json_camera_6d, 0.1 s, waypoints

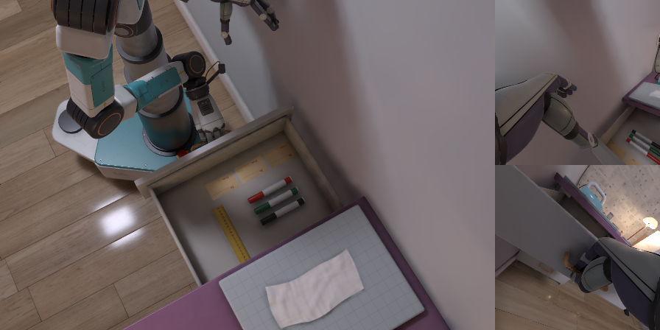R -81 -82 1586, 11 56 82, 39 73 -56, 0, tips 15 43 121, 19 54 121, 5 52 122, -13 57 120, -28 60 108. L 8 -307 1304, 33 77 54, -94 21 26, 93, tips 15 10 122, 21 -103 119, 4 -105 123, -13 -106 119, -28 -102 98. Camera 2108, 0 -33 -95
{"right": {"position": [-0.081, -0.082, 1.586], "rotation": [0.915, -0.379, 0.136, 0.387, 0.733, -0.560], "gripper": 0.000, "thumb": [0.015, 0.043, 0.121], "index": [0.019, 0.054, 0.121], "middle": [0.005, 0.052, 0.122], "ring": [-0.013, 0.057, 0.120], "little": [-0.028, 0.060, 0.108]}, "left": {"position": [0.008, -0.307, 1.304], "rotation": [-0.088, 0.597, -0.797, -0.940, 0.214, 0.265], "gripper": 0.093, "thumb": [0.015, 0.010, 0.122], "index": [0.021, -0.103, 0.119], "middle": [0.004, -0.105, 0.123], "ring": [-0.013, -0.106, 0.119], "little": [-0.028, -0.102, 0.098]}}

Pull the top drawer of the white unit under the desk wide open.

{"right": {"position": [-0.086, -0.090, 1.586], "rotation": [0.921, -0.369, 0.125, 0.373, 0.745, -0.553], "gripper": 0.001, "thumb": [0.021, 0.073, 0.103], "index": [0.020, 0.040, 0.115], "middle": [0.005, 0.046, 0.119], "ring": [-0.012, 0.050, 0.117], "little": [-0.028, 0.053, 0.107]}, "left": {"position": [0.008, -0.307, 1.303], "rotation": [-0.089, 0.597, -0.797, -0.940, 0.215, 0.265], "gripper": 0.093, "thumb": [0.015, 0.010, 0.122], "index": [0.021, -0.103, 0.119], "middle": [0.004, -0.105, 0.123], "ring": [-0.013, -0.106, 0.119], "little": [-0.028, -0.102, 0.098]}}
